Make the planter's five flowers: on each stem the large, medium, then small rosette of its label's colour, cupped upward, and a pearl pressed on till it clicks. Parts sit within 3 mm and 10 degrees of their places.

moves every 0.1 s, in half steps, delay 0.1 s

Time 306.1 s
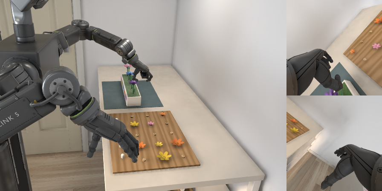C525 R485594366500600500600500509081t513490603i518589604m503590605r489590602l476588586e399584341 L502628555500600501400500498026t513487591i513434591m505464562r492467555l482467550e417570596

L532570371498510501500
L533570373497508499500e619516439
Re498496501 L532570377499508498500e612520431
L531568386e605528429
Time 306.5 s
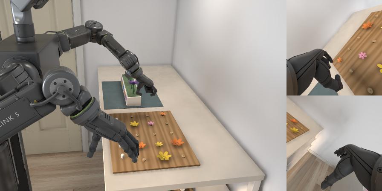C525 R485594366500600500600500509081t513490603i518589604m503590605r489590602l476588586e399584341 L508639534499600501400499503026t513487591i513434591m505464562r492467555l482467550e436571588

L526562401499504498500e588532434
L519556420
L512546443
L507534466
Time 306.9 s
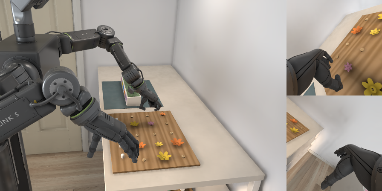C525 R485594366500600500600500509081t513490603i518589604m503590605r489590602l476588586e398583341 L512649517499600501400499506026t513487591i513434591m505464562r492467555l482467550e451575577

L504520482
hold
hold
hold
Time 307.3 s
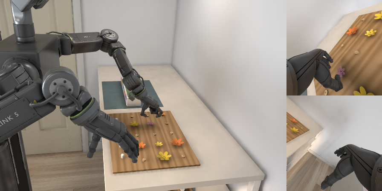C525 R485594366500600500600500509081t513490603i518589604m503590605r489590602l476588586e398583341 L514654512500600500400500506026t513487591i513434591m505464562r492467555l482467550e455578573

hold
hold
hold
L497500505
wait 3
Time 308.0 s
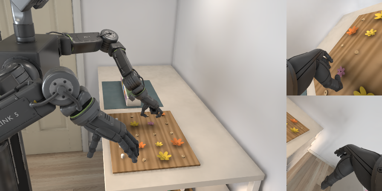C525 R485594366500600500600500509081t513490603i518589604m503590605r489590602l476588586e398583341 L514654513500600500400500506026t513487591i513434591m505464562r492467555l482467550e455579574

hold
L499512503t500497500i500503501
L499524504t500498500i500502500
L499538504t500496499i500503499m500500498r500499498l500500499
L499542504t500497500i500502500m500499500r500499500l500500501
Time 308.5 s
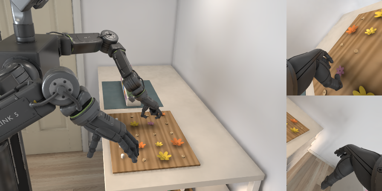C525 R485594366500600500600500509081t513490603i518589604m503590605r489590602l476588586e398583341 L514656513500600500400500506023t513485591i513436591m505464562r492467555l482467550e455580574

L499538503t500500499i500502500m500500499l501500500
L498530501t500501500m500500501l501500501
Li500501500
Lt500498500i500503499m500500499r500500499l500500499
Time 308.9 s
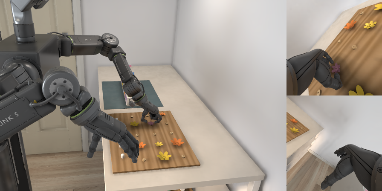C525 R485594366500600500600500509081t513490603i518589604m503590605r489590602l476588586e398583341 L514662513500600500400500506021t513484590i514438591m505463562r492466555l483467550e455583573

Lt500501500i500501500m500500501r500501500l500501500
Lt501499500i500499500m500500501
Lm500500501
hold
L499500503t500495500i500505500
Lt500495500i500505500
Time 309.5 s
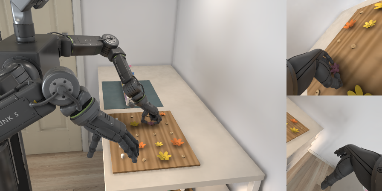C525 R485594366500600500600500509081t513490603i518589604m503590605r489590602l476588586e398583341 L514663513500600500400500506019t514483590i514438591m505463563r492467555l482468550e455584572

hold
Li500505500
Lt500499500
Lt500498500i500503500
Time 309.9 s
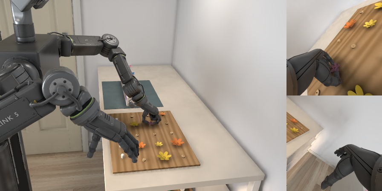C525 R485594366500600500600500509081t513490603i518589604m503590605r489590602l476588586e398583341 L514663513500600500400500506012t514478590i514444591m505463563r492467555l482468550e455584572

Lt500500499i500501499
Lt500498499i500502499m500500497r500500498l500500498
L498498501
L498496501t501497499i501503499m500500497r500500497
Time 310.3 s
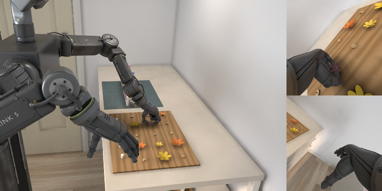C525 R485594366500600500600500509081t513490603i518589604m503590605r489590602l476588586e398583341 L514663513500600500400500506011t514478590i515445591m505463561r492467554l482468549e455584572

L498492501i501504499m500500497l501500498
L499486503r500500498e502488499
L496476508m500500498l500499498e496478508
L494462515
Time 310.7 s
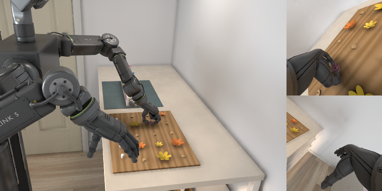C525 R485594366500600500600500509081t513490603i518589604m503590605r489590602l476588586e398583341 L514662513500600500400500506010t515477590i515445592m505463557r492467552l483468547e455584573

L491444529i500505498m500500498r499499499
L484428548
L478420571500498500500
L472416592e421450565
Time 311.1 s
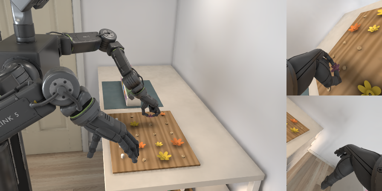C525 R485594366500600500600500509081t513490603i518589604m503590605r489590602l476588586e398583341 L513653518500600500400500506010t515477590i514445592m505463555r491466551l482467546e452578576

L466418606500496500500t500497499r500499499l500499499e405456568
L463420616500494500500e395462565
L463422622501492502500e386474562
L462424625501492502500e386482551
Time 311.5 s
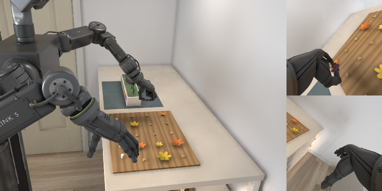C525 R485594366500600500600500509081t513490603i518589604m503590605r489590602l476588586e398583341 L508640535501600500400501504010t515477591i515445592m505463555r492465550l482466545e438571587

L463426627501492502500
L462430625500492500500
L461434629500490500500
L460442632500490500500
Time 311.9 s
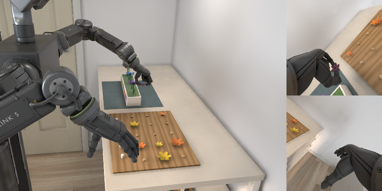C525 R485594366500600500600500509081t513490603i518589604m503590605r489590602l476588586e399583341 L503628555500600500400500499010t515477591i515446592m505463555r492465550l482466545e419570595

L459450634500490500500
L458458637501492502500
L458468639501492502500
L457476641501492502500
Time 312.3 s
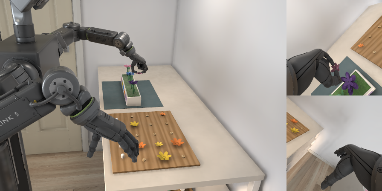C525 R485594366500600500600500509081t513490603i518589604m503590605r489590602l476588586e399583341 L496621576500600500400500494010t515477591i515446592m505463555r492465550l482466545e403574598

L457484641500492500500
L455490642500490500500
L455496642502490499500
L456498644502490499500
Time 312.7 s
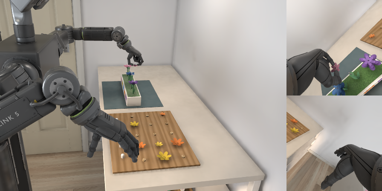C525 R485594366500600500600500509081t513490603i518589604m503590605r489590602l476588586e399583341 L490618599500600499401500489010t515477591i515446592m505463555r492465550l482466545e393578598

L458498643502492499500
L457500641502492499500
L459504636
L461508627502494499500
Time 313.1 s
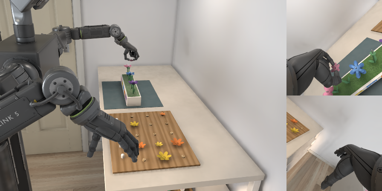C525 R485594366500600500600500509081t513490603i518589604m503590605r489590602l476588586e399583341 L484618622500600499401500485010t515477591i515446592m505463555r492465550l482466545e390579598

L468516610
L473522587
L481524561
L488518538
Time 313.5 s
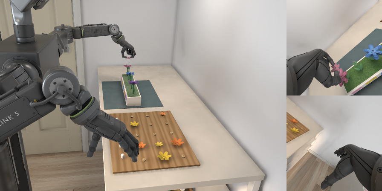C525 R485594366500600500600500509081t513490603i518589604m503590605r489590602l476588586e399583341 L479621639500600499401500483010t515477591i515446592m505463555r492465550l482466545e392578598

L492512520
L496506508
hold
hold
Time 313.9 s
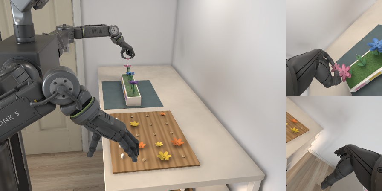C525 R485594366500600500600500509081t513490603i518589604m503590605r489590602l476588586e399583341 L478623643500600500401500483010t515477591i515446592m505463555r492465550l482466545e394578598

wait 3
L499498496
L498498494
hold
hold
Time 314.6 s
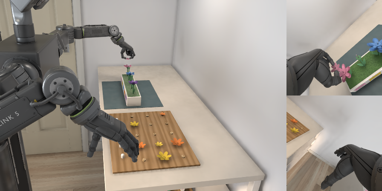C525 R485594366500600500600500509081t513490603i518589604m503590605r489590602l476588586e399583341 L478623643500600500402500483010t515477591i515446592m505463555r492465550l482466545e394578598

hold
hold
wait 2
L498510501
L498520501
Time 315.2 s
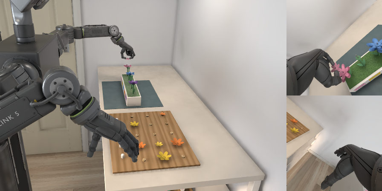C525 R485594366500600500600500509081t513490603i518589604m503590605r489590602l476588586e399583341 L478623642500600500402500483010t515477591i515446592m505463555r492465550l482466545e394578598

L498532501500502500500
L498534501
L497532499
L497524499
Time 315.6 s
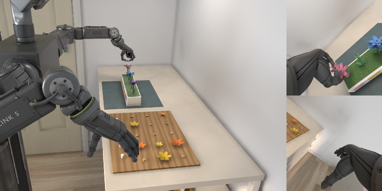C525 R485594366500600500600500509081t513490603i518589604m503590605r489590602l476588586e399583341 L478627643500600500401500483010t515477591i515446592m505463555r492465550l482466545e394578598

L497516499
L497510499
L497508499
L497506499
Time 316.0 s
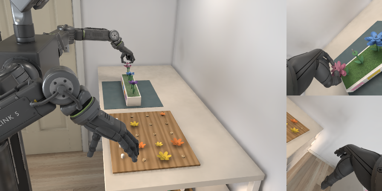C525 R485594366500600500600500509081t513490603i518589604m503590605r489590602l476588586e399583341 L478631643500600500401500484010t515477591i515446592m505463555r492465550l482466545e395578598

L497506499
hold
L499502498
hold
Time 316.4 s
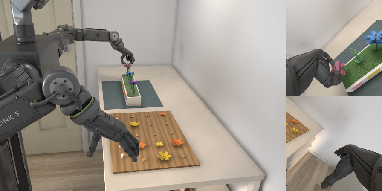C525 R485594366500600500600500509081t513490603i518589604m503590605r489590602l476588586e399583341 L478632643500600500401500484010t515477591i515446592m505463555r492465550l482466545e395578598

hold
hold
L497504499
L497508499
hold
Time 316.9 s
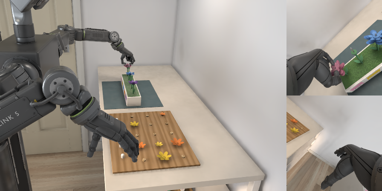C525 R485594366500600500600500509081t513490603i518589604m503590605r489590602l476588586e399583341 L478633642500600500401500484010t515477591i515446592m505463555r492465550l482466545e395578598

L498504501
hold
hold
hold
hold
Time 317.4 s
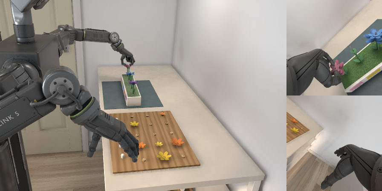C525 R485594366500600500600500509081t513490603i518589604m503590605r489590602l476588586e399583341 L478634643500600500401500484010t515477591i515446592m505463555r492465550l482466545e395578598

Lt499501500i500500499m500500502r500500501l500500501
Lt498507501i499492500m500500505r500501504l501501503
Lt497511500i498486500m500500506r500500503l500500503
Lt497511500m500500505r500500503
Lt499506500l500500501
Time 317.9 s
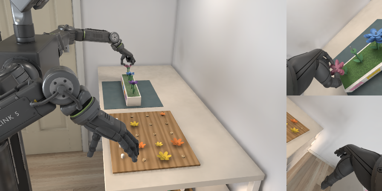C525 R485594366500600500600500509081t513490603i518589604m503590605r489590602l476588586e399583341 L478634643500600500401500484020t513484591i514438592m505464560r492466553l482466548e395578598

Lt501503500r500500502
hold
Ll500500501
hold
L497496499
Ll500501500
L497494499
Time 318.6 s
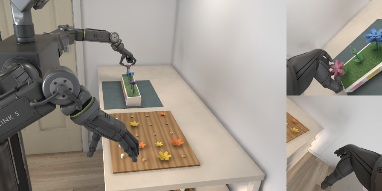C525 R485594366500600500600500509081t513490603i518589604m503590605r489590602l476588586e399583341 L478634643500600500401500484030t513490591i513432591m505464562r492466555l482466549e395578598

L497492499l501501500
L499484496l501500501
L501468491
L504450482
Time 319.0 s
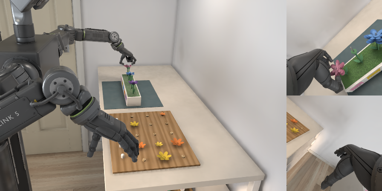C525 R485594366500600500600500509081t513490603i518589604m503590605r489590602l476588586e399583341 L478633643500600500401500484030t513490591i513432591m505464562r492466555l482467550e395578598

L512436462
L520430440
L532440413
L539454392500498500500
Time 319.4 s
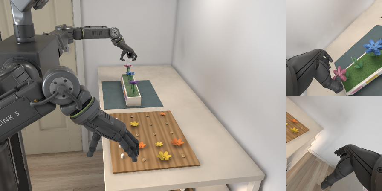C525 R485594366500600500600500509081t513490603i518589604m503590605r489590602l476588586e399583341 L480624638500600500401500484030t513490591i513432591m505464562r492466555l482467550e393578598

L548470372
L551484363500496500500
L553494357500496500500
L553500356498496501500
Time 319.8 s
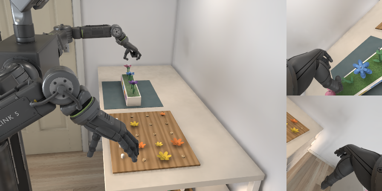C525 R485594366500600500600500509081t513490603i518589604m503590605r489590602l476588586e399583341 L487618619500600501402500482030t513490591i513432591m505464562r492466555l482467550e392578598

L553504356498496501500
L553508356497494499500
L553514357
Re502500499 L553520357499494498500e578480495
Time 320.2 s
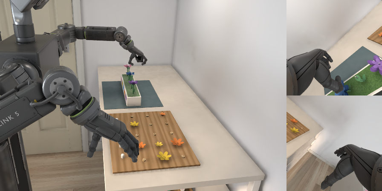C525 R485594366500600500600500509081t513490603i518589604m503590605r489590602l476588586e399583341 L495619597499600501402499480030t513490591i513432591m505464562r492466555l482467550e398576599

L551526358
L551528358500494500500
L550532361
L550536361497494499500
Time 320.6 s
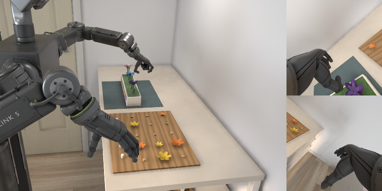C525 R485594366500600500600500509081t513490603i518589604m503590605r489590602l476588586e399583341 L504622574500600501403500477030t513490591i513432591m505464562r492466555l482467550e411573597

L550538361e621486457
L550538361497496499500
L551538363500496500500
L551538363500494500500
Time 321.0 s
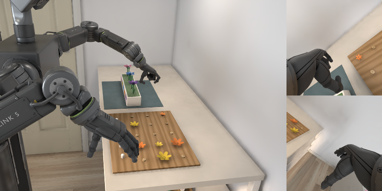C525 R485594366500600500600500509081t513490603i518589604m503590605r489590602l476588586e399584341 L512629551500600500403500474030t513490591i513432591m505464562r492466555l482467550e430571591

L551538363
L550538361499494498500e614516407
L550538361e610516393
L550538361499494498500
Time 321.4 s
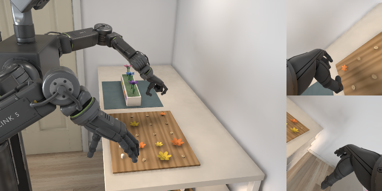C525 R485594366500600500600500509081t513490603i518589604m503590605r489590602l476588586e399584341 L521635529499600501404499471030t513490591i513432591m505464562r492466555l482467550e450572579

L551538363
L551536363499496498500
L551538363499496498500e568532369
L549538365e559534362
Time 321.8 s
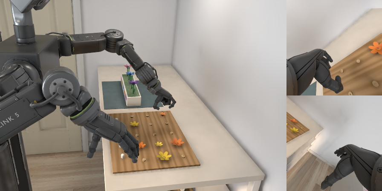C525 R485594366500600500600500509081t513490603i518589604m503590605r489590602l476588586e399584341 L529641507499600501405499469030t513490591i513432591m505464562r492466555l482467550e465576560

L548538372e544534367
L543540384499498498500e534540368
L535538404e519538388
L528534425
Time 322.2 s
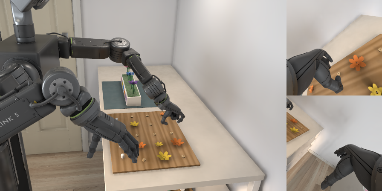C525 R485594366500600500600500509081t513490603i518589604m503590605r489590602l476588586e399584341 L537648486499600501406499467030t513490591i513432591m505464562r492466555l482467550e473582538

L519526451
L511518471
hold
L501504497
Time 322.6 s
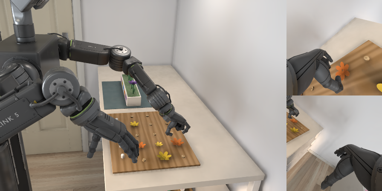C525 R485594366500600500600500509081t513490603i518589604m503590605r489590602l476588586e398583341 L541653475499600501406500467030t513490591i513432591m505464562r492466555l482467550e474586526

hold
L499500503
hold
hold
hold
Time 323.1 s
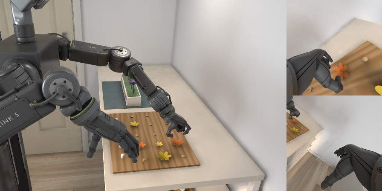C525 R485594366500600500600500509081t513490603i518589604m503590605r489590602l476588586e398583341 L541653474500600500406500467030t513490591i513432591m505464562r492466555l482467550e474587525

hold
L497498505
hold
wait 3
L497512503
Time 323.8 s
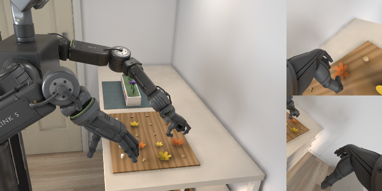C525 R485594366500600500600500509081t513490603i518589604m503590605r489590602l476588586e398583341 L541653475500600500406500467030t513490591i513432591m505464562r492466555l482467550e474587525

L497526505
L497538505
L499542504
L499538503
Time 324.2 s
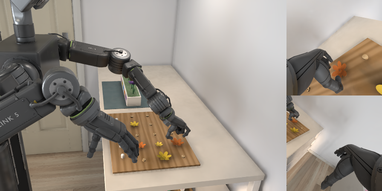C525 R485594366500600500600500509081t513490603i518589604m503590605r489590602l476588586e398583341 L541657475500600500406500467030t513490591i513432591m505464562r492466555l482467550e474589525

L498530501
hold
hold
hold
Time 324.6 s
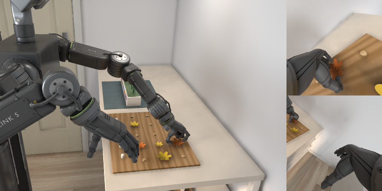C525 R485594366500600500600500509081t513490603i518589604m503590605r489590602l476588586e399583341 L541662475500600500406500467030t513490591i513432591m505464562r492466555l482467550e473592523

hold
Lt500498500i501503500
Lt501493499i501505500
Lt501491499i501505500
Lt500495500i500505500
Lt500498500i500503500
